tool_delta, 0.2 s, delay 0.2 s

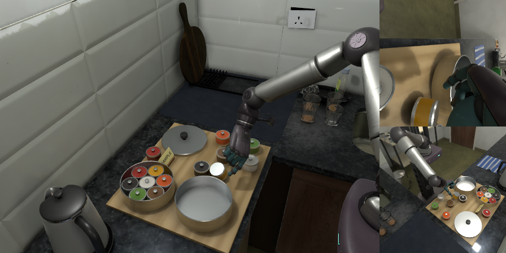R 99 747 762, -55 84 4, 10 11 -99, 52, tips 15 1 124, 15 92 125, 6 43 74, -10 40 66, -21 39 59. Base. Camera 834, -3 61 79, 100 5 0

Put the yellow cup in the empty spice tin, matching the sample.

R501500507499497494500t500500500i500500500m500500500r500500500l500500500 B500500500
